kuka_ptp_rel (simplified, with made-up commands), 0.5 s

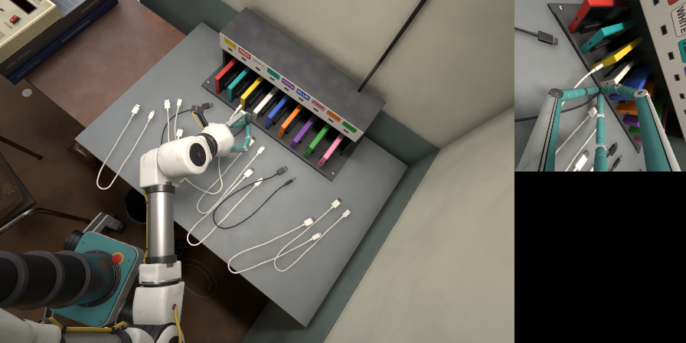R joints -7 28 -16 113 -10 -60 109, 565 -362 42, 72 -22 -66, 6 -92 38, 7, tips 0 -10 199, 8 4 198, -9 6 199. Torso joints 465. Base. Camera 180 -464 841, 32 3 -95, 33 -94 8

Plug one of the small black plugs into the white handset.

PTP_REL {A1 1.05, A2 0.21, A3 0.06, A4 -1.15, A5 1.04, A6 0.57, A7 -0.67}
GRIP(0.0)
SET_thumb({thumb_x 0.0, thumb_y 1.8, thumb_z 0.1})
SET_index({index_x -1.4, index_y -0.5, index_z 0.1})
SET_middle({middle_x 1.1, middle_y -1.4, middle_z -0.2})
